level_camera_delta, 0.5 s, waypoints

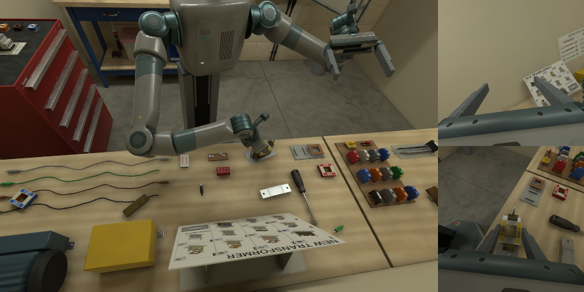R 243 717 509, 52 81 27, 45 1 -90, 57. L 438 330 510, -9 7 -99, -97 22 10, 128. Base. Camera 775, 5 82 57, 100 -6 0

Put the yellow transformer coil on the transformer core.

R500514500500500500494 L500500500 B500500500
